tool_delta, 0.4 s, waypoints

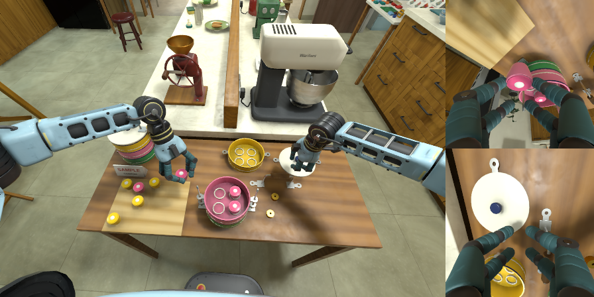R 274 583 381, 1 99 17, -7 17 -98, 15, tips 19 -16 131, 19 16 131, -19 16 131, -19 -16 131. L -121 520 291, 29 90 -33, 74 1 67, 32, tips 19 23 131, 19 -25 131, -19 -15 129, -19 15 129. Base. Head 4 53. Camera 683, 0 80 60, 100 0 0

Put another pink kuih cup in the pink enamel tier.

R501500500t500500500i500501500m500500500r500500500 L428562524500500500485t500494498i500511497m500500500r500500500 B500500500 E500500
